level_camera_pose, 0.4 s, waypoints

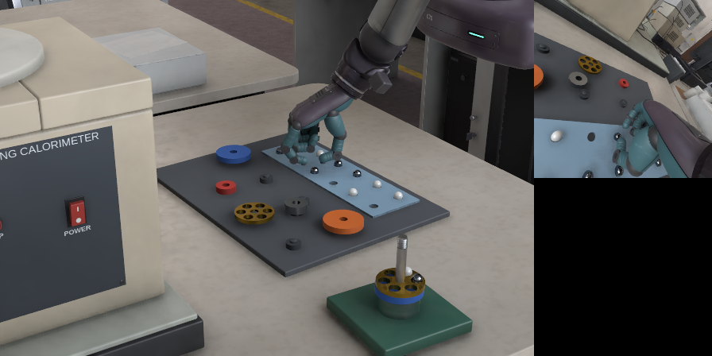R 72 606 1328, 0 100 0, -99 0 -12, 9, tips 17 30 106, 18 64 108, 7 44 74, -10 40 66, -21 39 59. Base. Camera 631, 0 43 90, 100 1 0
R518652582500600500401500488009t500500500i500500500m500500500r500500500l500500500 B500500500

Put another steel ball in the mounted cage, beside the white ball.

R518655582500600500401500488001t500505500i501493500r500500499
